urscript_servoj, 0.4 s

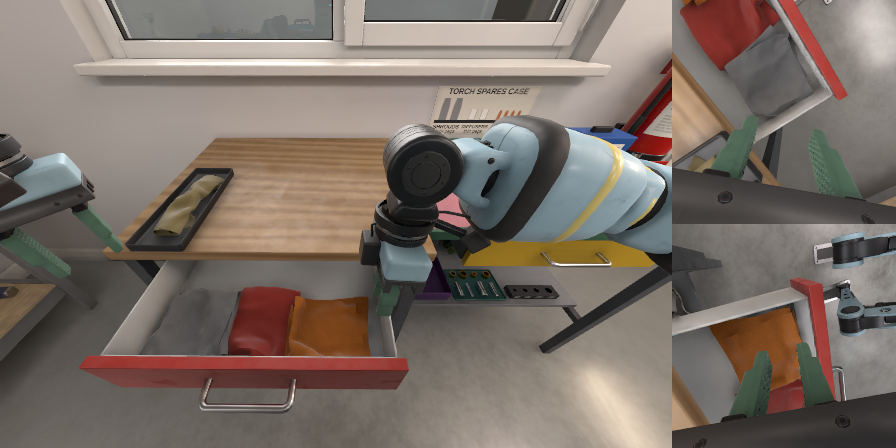R joints 129 28 -83 111 105 -94 -6, 433 -71 827, -17 7 -98, -99 0 17, 26. L joints 124 66 -61 113 104 -111 92, 454 338 905, -1 -9 -100, -67 74 -6, 50. Torso joints 240. Base. Head 0 42. Camera 247 0 1146, 74 0 -67, 0 -100 0
servoj([2.2533, 0.4950, -1.4451, 1.9290, 1.8310, -1.6428, -0.1032]) # right
rq_move(196) # right
servoj([2.1602, 1.1583, -1.0705, 1.9777, 1.8117, -1.9299, 1.6132]) # left
rq_move(140) # left
set_torso([0.240])
set_base([0.000, 0.000, 0.0000])
set_head([-0.0016, 0.7330])

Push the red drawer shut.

servoj([2.1599, 1.1838, -1.0582, 1.9579, 1.7976, -1.9469, 1.5263]) # left
set_base([0.000, 0.000, -0.0005])
